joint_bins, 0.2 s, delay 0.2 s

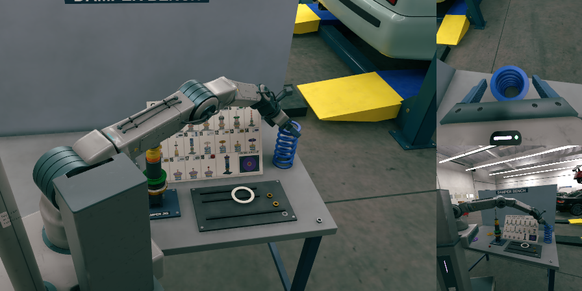R joints 84 78 14 41 -61 30 -116, 148 -847 179, -17 -68 -71, -97 25 0, 100. Torso joints 590. Base. Camera -647 177 1053, 60 -51 -62, -61 -79 6

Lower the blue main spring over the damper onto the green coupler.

128 128 128 129 128 128 129 233 128 128 128 128
